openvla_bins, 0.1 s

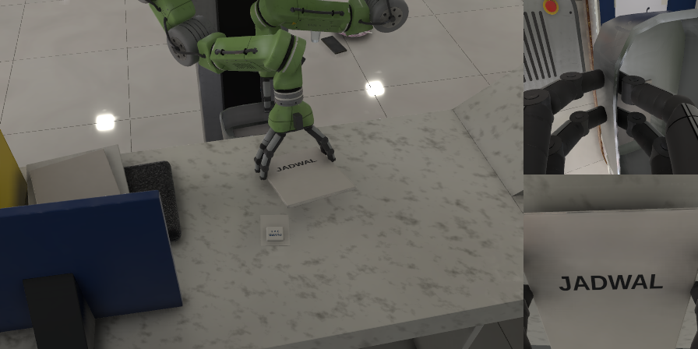R 74 -25 1177, 11 86 49, 94 -25 22, 126, tips 18 -80 142, 18 80 142, -18 80 142, -18 -80 142. L 31 -183 1438, 5 89 45, 11 44 -89, 0, tips 19 3 145, 18 -11 144, -18 -9 145, -18 4 145. Camera 1663, 0 -68 -73

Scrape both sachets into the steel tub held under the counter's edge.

126 141 116 128 129 130 255 128 128 128 128 128 128 128 128 128 128 128 128 127 128 128 128 128 128 0 128 128 128 128 128 128 128 128 128 128 128 129
